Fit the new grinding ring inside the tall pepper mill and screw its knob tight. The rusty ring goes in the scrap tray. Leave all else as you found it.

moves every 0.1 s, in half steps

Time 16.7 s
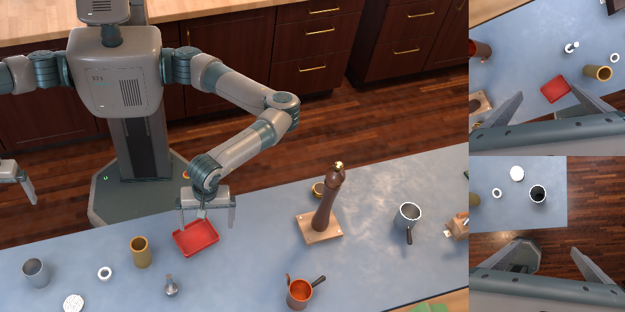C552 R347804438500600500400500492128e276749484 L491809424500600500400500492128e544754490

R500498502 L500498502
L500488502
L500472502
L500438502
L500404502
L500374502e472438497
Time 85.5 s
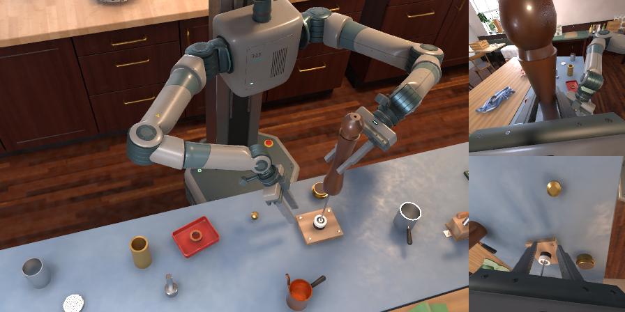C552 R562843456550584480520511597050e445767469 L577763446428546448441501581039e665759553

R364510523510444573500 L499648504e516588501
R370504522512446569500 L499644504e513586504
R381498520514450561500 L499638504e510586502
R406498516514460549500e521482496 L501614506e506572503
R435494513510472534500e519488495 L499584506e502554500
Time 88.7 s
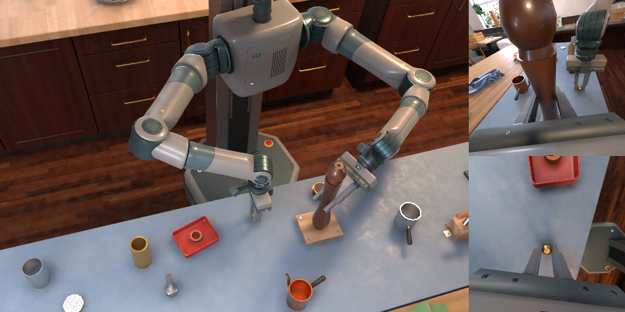C552 R531852460500600500470500595024e449761469 L577814446428546448442500581039e669787555

R520404500500468500500 L501522504
R533382498498450500500 L501522504
R541370497500436500500e532440504 L501520504
R547366496500428502500
R548364494500426502500 L501506504
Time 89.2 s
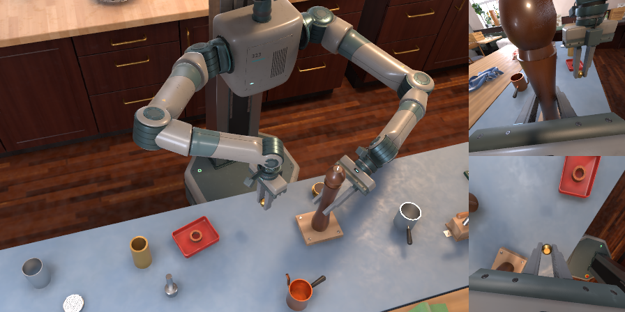C552 R537829458500600500437500578024e452751470 L577818447428546448442500581039e668790556

R549362496500424500500
R547364496500424500500 L500500502498500500540
R547364496500424500500e554448505 L500500502500500500540
R548364494500424500500e557446508 L500500502500500500524
R550364495500424500500e561446509
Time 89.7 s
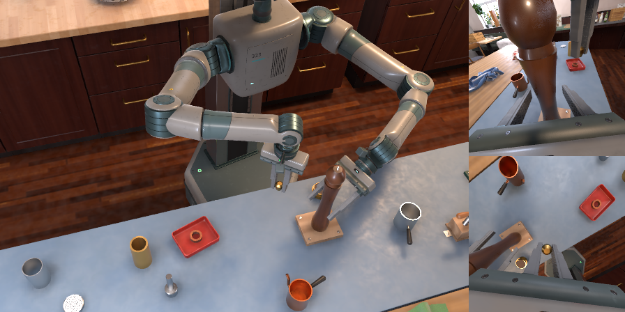C552 R547803457500600500407500536024e462741471 L577818447428546448442500581080e668790556

R549364496498424500500e563450509 L501498504
R549366496498424500500e569452510 L508498510
R550366495498424500500e573454513 L521498520
R556368496500422500500e585456515 L544494536e530504538
R564376493500420500500e595446523 L568490551e543504556
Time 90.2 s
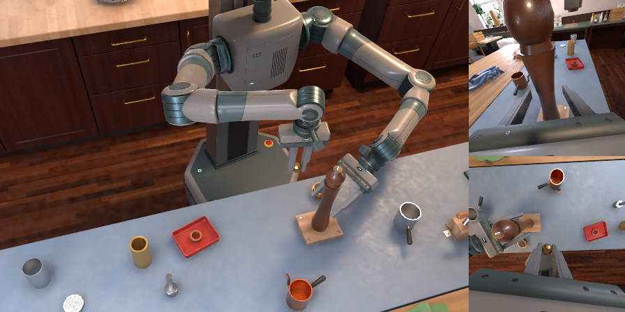C552 R557776455501600500401501484024e474731473 L581818450428546448442500581080e670790558

R583400492500416500500e611448526 L587482562e552502572
R602428487498416500500e628462524 L593476569e555502581
R614462486498420500500 L593466569e551498580
R615488484498430500500 L586462564500502500500e545496577
R594506486498446500500 L566466550e532498558
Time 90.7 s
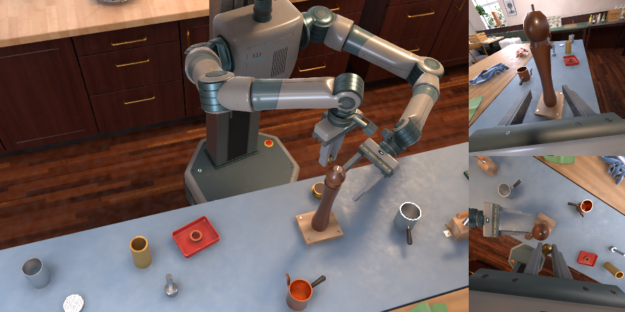C552 R577765453500600501424501436024e498724478 L599813462428546448441501581080e681789574

R567510489498462500500 L546474537e521498540
R538508494498478498500 L522484522e509500518
R514504498498488498500 L508490512e505498509
Le500500500
hold
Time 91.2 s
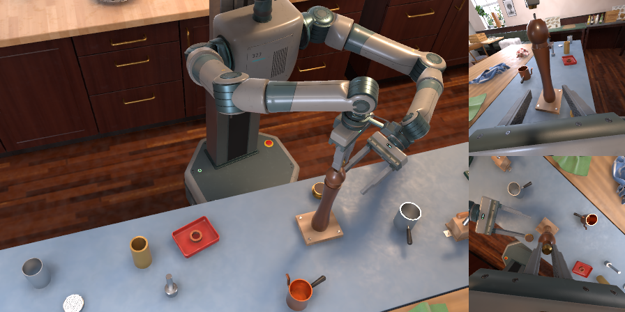C552 R584767452500600500433500426024e507726479 L604810466428546448442501581080e684788579

hold
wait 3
R494498501 L494498499
hold
hold
hold
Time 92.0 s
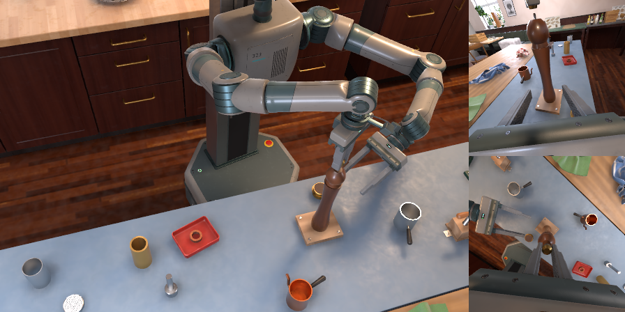C552 R584767451500600500433500426024e507726479 L604810466428546448442500581080e684788579

hold
R497502504
R497508504
R497514504
R497516504500500502500
R497516504
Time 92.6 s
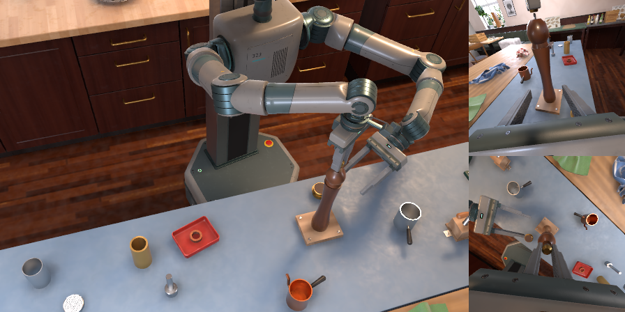C552 R584769452500600500433500426024e506727478 L603810465428546448442501581080e684788579

R497514504500508500500
R497508504500546500500
R497504504500592500500
R497500504500628500500
R499500504500644500500e506482513
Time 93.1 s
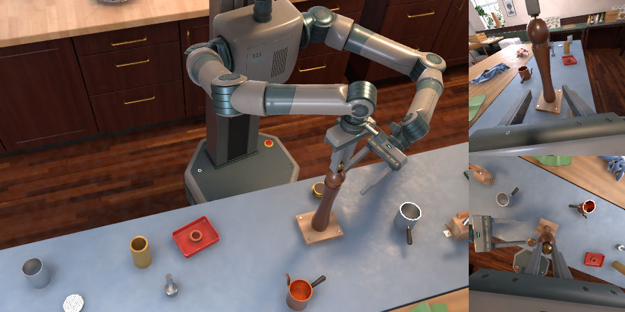C552 R584771452500600500415500447024e506726478 L603810465428546448442500581080e684788579

R499500504500650500500
R499500504500652500500
R499500504500654500500
R499500504500652500500e509478516
R499500504500652500500
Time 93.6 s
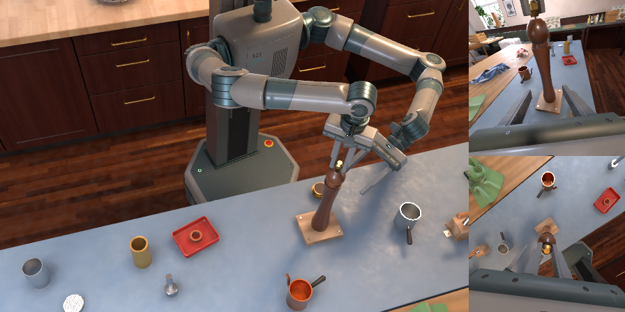C552 R584771452500600500416500554024e506722481 L603811465428546448442500581080e684788579

R499500504500652500500
R500500502500652500500
R500500502500654500500e515476519
R500500502500652500500
R500500502500652500500
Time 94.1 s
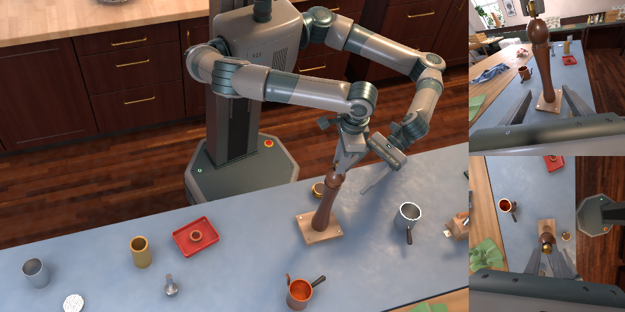C552 R584771452500600500504500600024e506716485 L603810465428546448442501582080e684788579

R500500502500652500500
R498500502500652500500e518474524
R498500502500652500500
R498500502500652500500
R498500502500652500500
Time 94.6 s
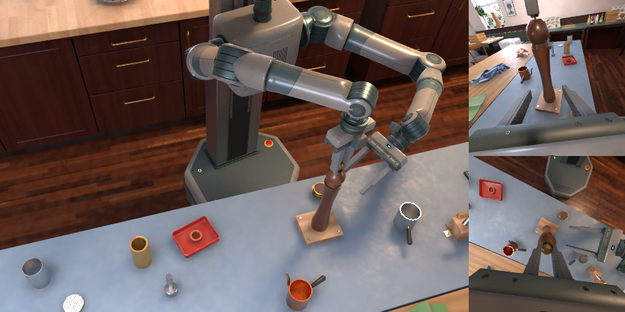C552 R584771451500600500588500547024e508710490 L603810466428546448442501582080e684788579

R498500502500654500500e521476528
R498498502500654500500
R496498501500652500500
R496498501500652500500e527476533
R496498501500652500500
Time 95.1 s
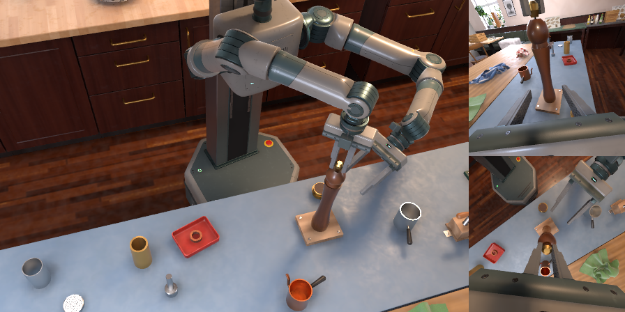C552 R584771451500600500585500447024e511704496 L603810466428546448442500581080e684788579

R496498501500652500500
R496498501500644500500
R496498501500606500500
hold
hold
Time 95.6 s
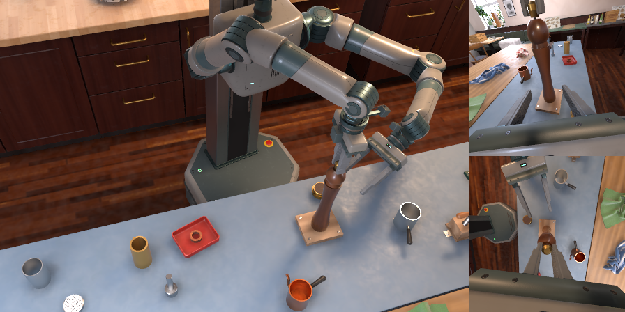C552 R584771451500600500516500401024e514700503 L604810466428546448442500581080e684788579

hold
R498498502500502500500
hold
hold
R496498501500500500512
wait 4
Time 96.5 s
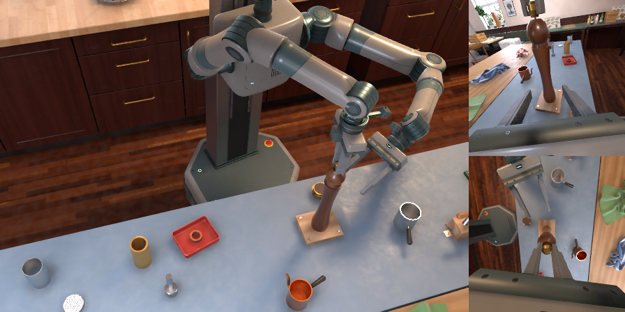C552 R584771451500600500513500401029e514700503 L604810466428546448442501581080e684788579

hold
hold
hold
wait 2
R497500504500456500500e486528465
R498500502500412500500
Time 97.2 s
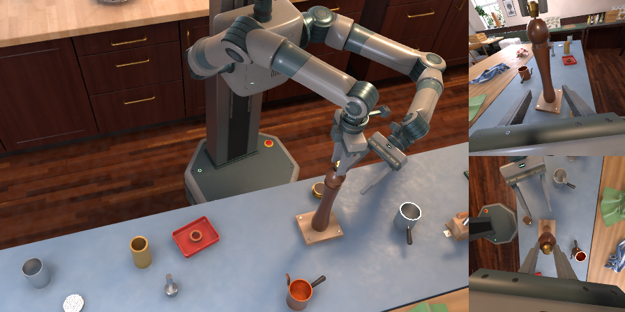C552 R584771452500600500517500401036e514700502 L604810466428546448442501581080e684788579

R496500499500374500500
R496498497500360500500
R498498502498356500500
R497498504498356500500 L498496502
R497498504500356500500
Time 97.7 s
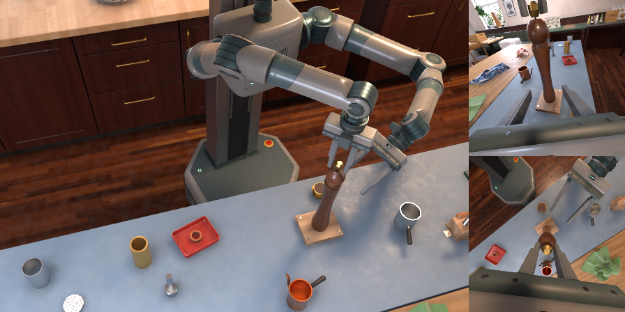C552 R584771452500600499592500462036e509707494 L604810466428546448442501581080e684788579

R498498502500354500500
R498498500500354500500
R498500502500354500500e497534471
R498500502500354500500
R497498504500354500500
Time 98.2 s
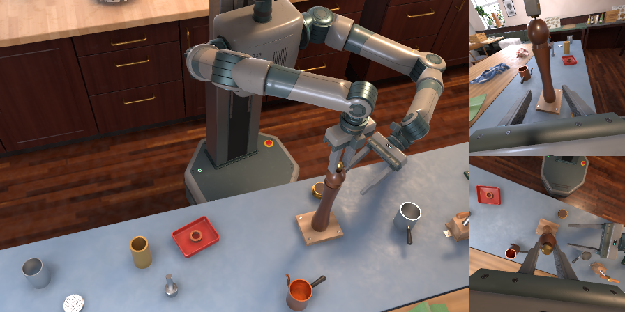C552 R584771451500600500587500549036e506713488 L604810465428546448442500581080e684788579

R498498502500354500500
R498498502500356500500e502532476
R498500502500356500500
R498500502500354500500
R498500502500354500500
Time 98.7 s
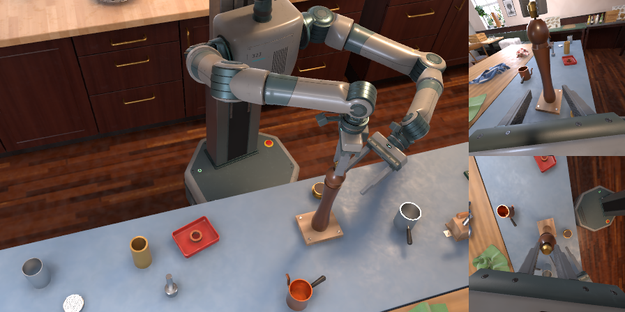C552 R584771452500600500497500600036e505719483 L603810465428546448442501581080e684788579

R498498502502354500500e509530485
R498498502502354500500
R498498502500354500500
R497498504500354500500
R496500501500354500500
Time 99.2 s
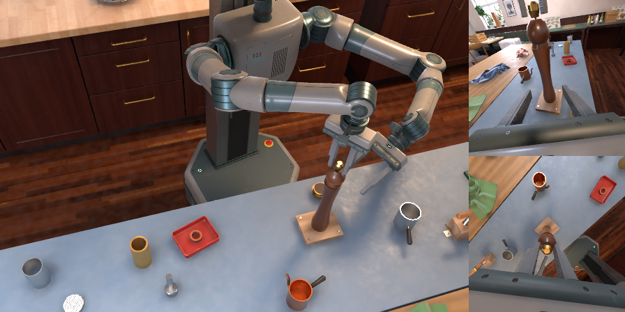C552 R584771452500600500414500551036e506724480 L604810465428546448442501581080e684788579

R498498502500354500500e512524490
R498500502500354500500
R498498502500354500500
R497498504500362500500
R498498502500400500500
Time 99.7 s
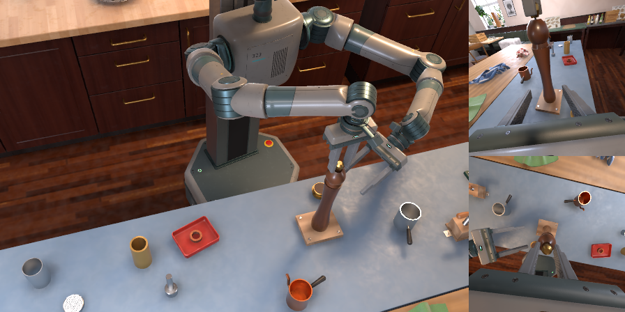C552 R584771452500600500410500457036e506728477 L604810465428546448442501581080e684788579

R498500502500442500500
hold
R498498502500492500478
R498498502
R498498502500500500500
hold
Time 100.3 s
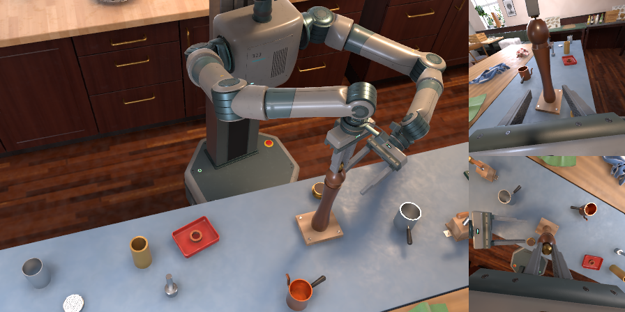C552 R584771451500600500418500442024e507730477 L603810465428546448442501581080e684788579

R497498504500508500500e505492505
R497498504500548500500e503472515
R498498502500592500500
R498498502500628500500
R498498502500644500500
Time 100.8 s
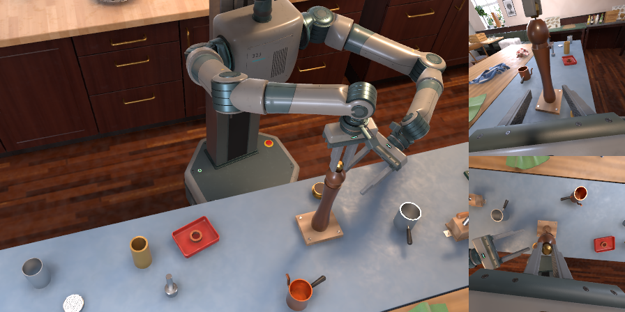C552 R584771451500600500401500486024e506725479 L603810465428546448442501582080e684788579

R498498502500650500500e505476515
R498498502500652500500
R498498502500652500500
R498498502500652500500
R498498502500652500500e511476518
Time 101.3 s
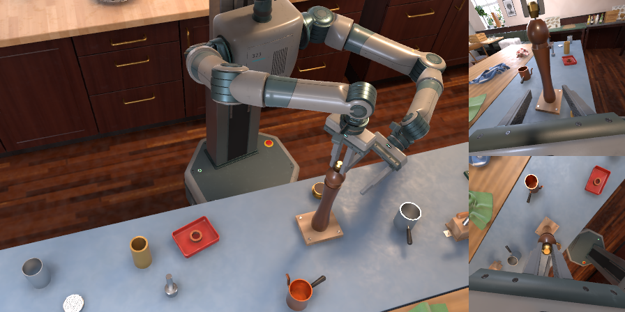C552 R584771451500600500438500578024e505720482 L603810465428546448442501581080e684788579

R498498502500652500500
R498498502500648500500
R498498502500644500500
R498498502500644500500
R498498502500648500500
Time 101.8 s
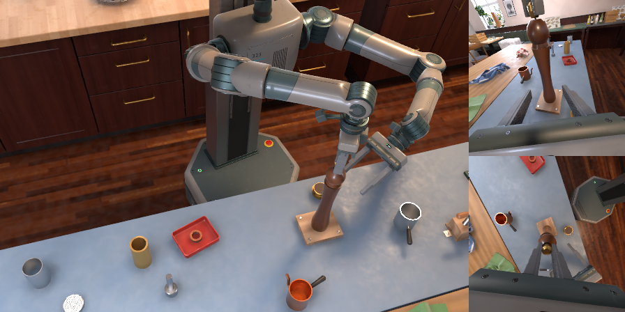C552 R584771451500600500533500594024e506715486 L603810465428546448442500581080e684788579

R498498502500650500500
R498498502500652500500
R498498502500652500500
R498498502500652500500e522476526
R498498502500652500500
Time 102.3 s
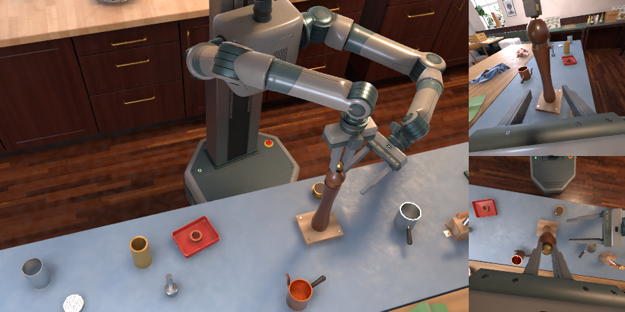C552 R584771451500600500598500520024e507710490 L603810465428546448442501582080e684788579

R498498502500652500500
R498498502500652500500
R498498502500652500500e529476533
R498498502500652500500
R498498502500652500500
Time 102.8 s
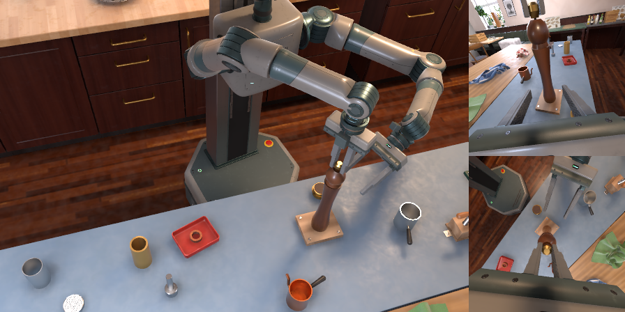C552 R584771452500600500567500425024e511704497 L603810465428546448442501582080e684788579

R498498502500652500500
R498498502500650500500
R498498502500616500500
R498498502500570500512
hold
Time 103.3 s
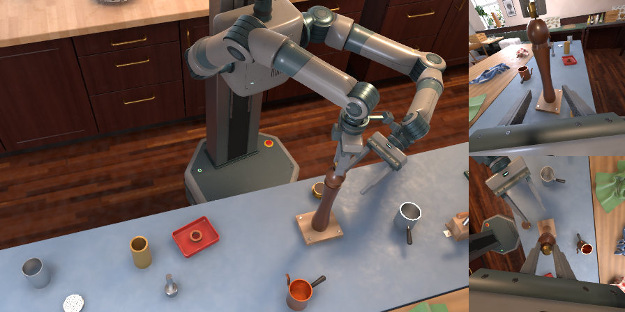C552 R584771452500600500492500400036e515700503 L604810465428546448442500581080e684788579

hold
hold
hold
hold
R496498501500454500500e479530458
R496498501500408500500
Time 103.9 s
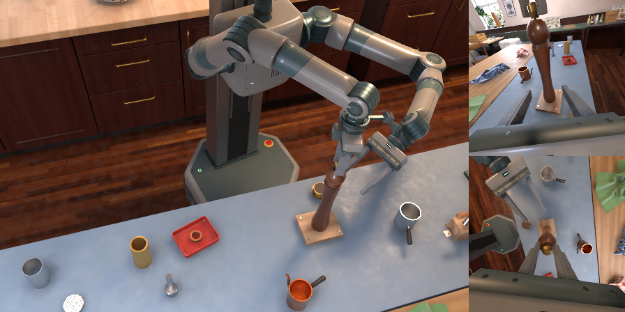C552 R584771452499600500500500400036e515700503 L604810466428546448442501581080e684788579

R496500499500368498500
R494500499500354498500
R498498502500350498500
R497496504500348498500
R497498504500348498500
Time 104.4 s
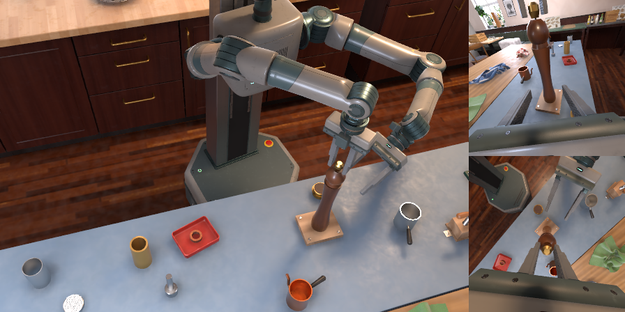C552 R584771452500600500584500446036e509707493 L604810465428546448442501581080e684788579

R498498502500348498500
R496500501500348500500
R498498502498348498500e499534471
R498498502500348498500
R498498502500348498500
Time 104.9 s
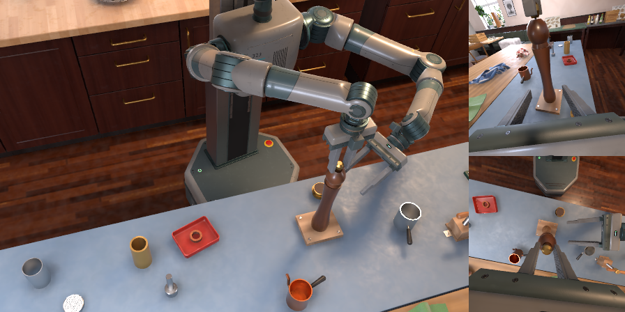C552 R584771452500600501589499545036e506714487 L604810465428546448442501581080e684788579

R498498502500348500500
R496500501500348500500e504532478
R496500501500348500500
R495498503500348500500
R497498504500348498500
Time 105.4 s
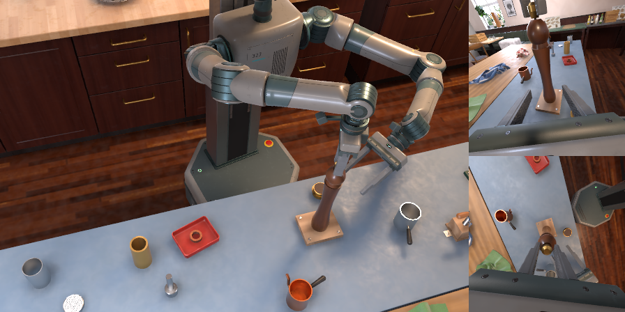C552 R584771452500600500506500600036e506719482 L604810465428546448442501581080e684788579

R498498502500348498500
R498500502500348500500e509528485
R496498501500348500500
R496498501500348500500
R498498502500348500500
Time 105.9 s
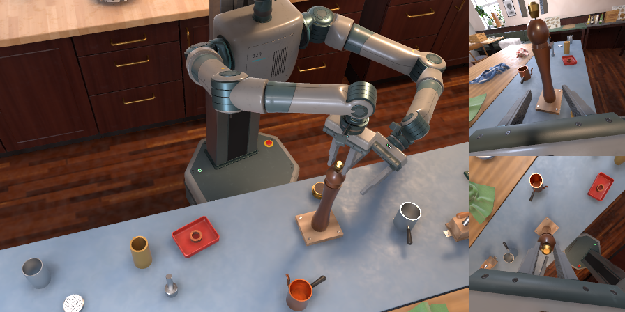C552 R584771452500600500417500555036e506724479 L604810465428546448442501581080e684788579

R498498502500348500500
R498498502500348500500e512522492
R498498502500348500500
R498498502500356500500
R498498502500394500500
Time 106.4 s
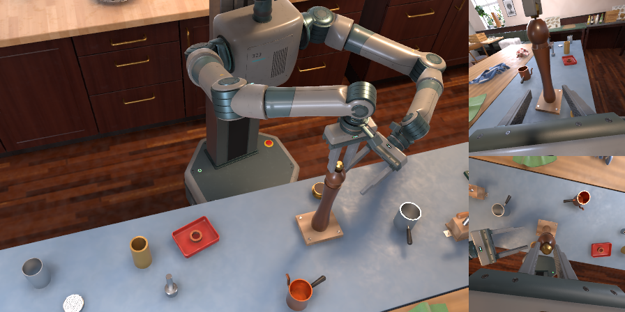C552 R584771451500600500409500458036e506729477 L604810465428546448442501581080e684788579

hold
R496500501500476500500
R498500502500492500478
hold
R497498504
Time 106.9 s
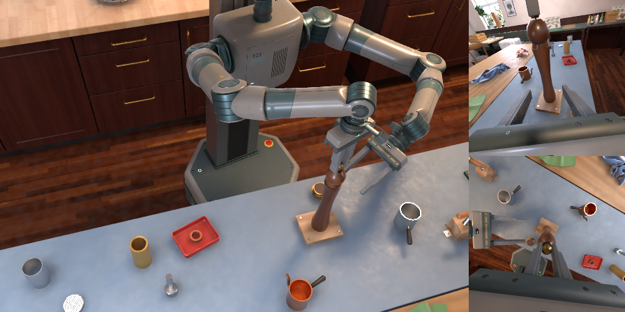C552 R584771452500600500418500442024e507730477 L604810465428546448442501581080e684788579

R496498501
R496498501500508500500e505492505
R496498501500546500500e504476513
R496498501500592502500
R496498501500628502500
R496498501500646500500e506476513
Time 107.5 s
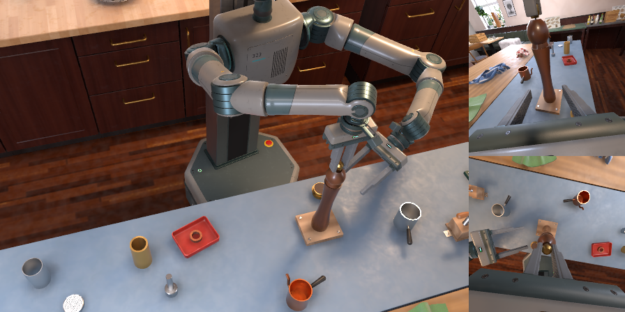C552 R584771452500600500406500467024e506726479 L604810465428546448442501581080e684788579

R496498501500650500500
R496498501500652502500
R496498501500652502500
R496498501500652502500e507476517
R496498501500652502500
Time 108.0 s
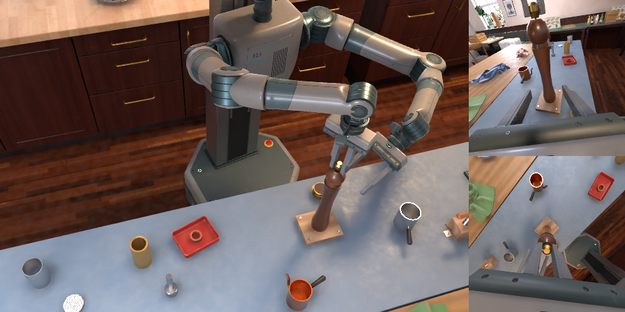C552 R584771452500600501430500571024e506721481 L604810465428546448442500581080e684788579

R496498501500652500500
R496498501500654500500
R496498501500652500500e510476522
R496498501500648500500
R495498503500644500500
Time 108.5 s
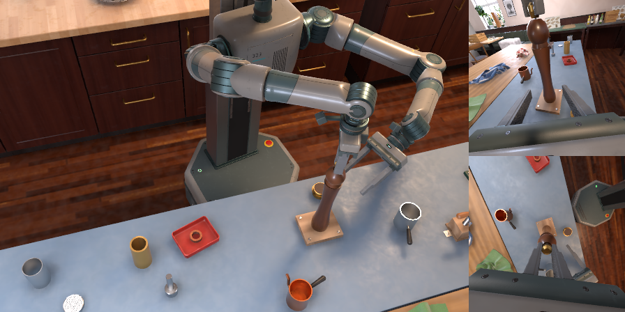C552 R584771451501600500526499597024e506716485 L604810465428546448442500581080e684788579

R496498501500644500500
R496498501500648500500
R495498503500650500500
R495498503500652500500
R495498503500652500500
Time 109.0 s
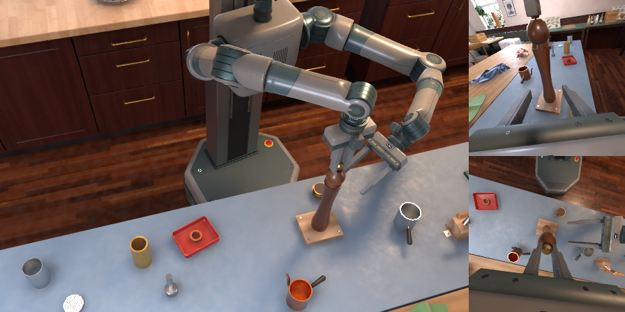C552 R584771451501600500595499530024e506710490 L604810465428546448442500582080e684788579

R496498501500652500500
R496498501500652500500
R496498501500652500500e527476531
R496498501500652500500
R496498501500652500500
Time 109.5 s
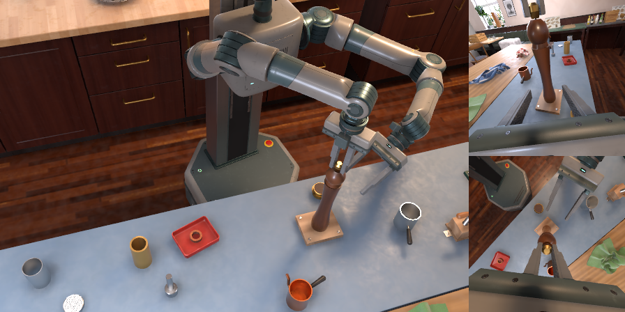C552 R584771451500600500574499433024e510705496 L604810465428546448442501582080e684788579

R496498501500652500500
R496498501500650500500
R496498501500616500500
R496498501500570500512
hold
